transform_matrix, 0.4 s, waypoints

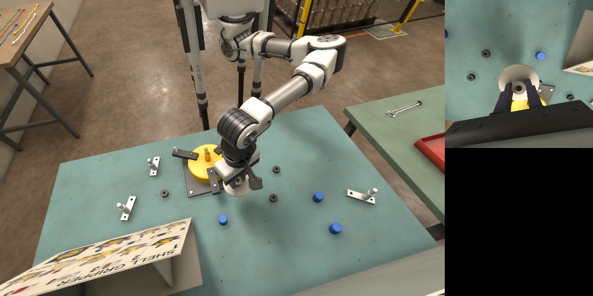R 745 -144 155, 0 1 -100, 40 -91 0, 27. Base. Camera 998 -224 679, -58 10 -81, 24 97 -5
matrix: 0.914 0.405 0.005 0.745 0.405 -0.914 0.005 -0.144 0.006 -0.003 -1.000 0.155; gripper: 0.027
base: 0.000 0.000 0.000

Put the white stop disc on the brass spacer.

matrix: 0.914 0.405 -0.006 0.600 0.405 -0.914 -0.003 -0.205 -0.006 0.000 -1.000 0.172; gripper: 0.000
